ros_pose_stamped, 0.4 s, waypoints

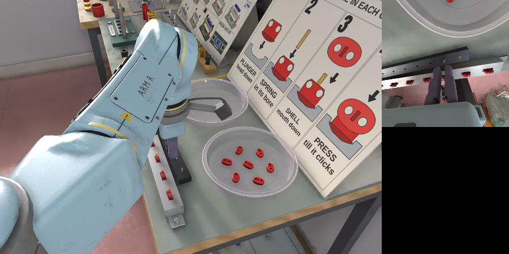R 581 29 44, 0 0 -100, 1 -100 0, 8. Base. Camera 499 -358 445, 22 72 -66, 95 -31 -2
pose: {position: {x: 0.5808, y: 0.0291, z: 0.0442}, orientation: {x: -1.000, y: -0.004, z: -0.001, w: 0.002}}
gripper: {position: 0.0080}
base: {forward: 0.0000, left: 0.0000, turn_left: 0.000}

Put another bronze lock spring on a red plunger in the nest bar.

pose: {position: {x: 0.5837, y: 0.0271, z: 0.0294}, orientation: {x: -1.000, y: -0.004, z: -0.001, w: 0.002}}
gripper: {position: 0.0090}
base: {forward: 0.0000, left: -0.0002, turn_left: 0.000}
